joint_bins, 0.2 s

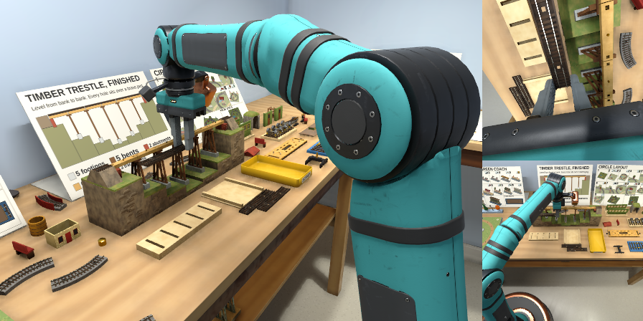R joints -27 10 82 0 88 64, 685 323 158, 0 0 -100, 59 81 0, 26. Base. Camera -134 241 445, 92 -6 -38, -7 -100 -1

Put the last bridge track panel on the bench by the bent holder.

131 125 147 128 112 125 48 128 128 128
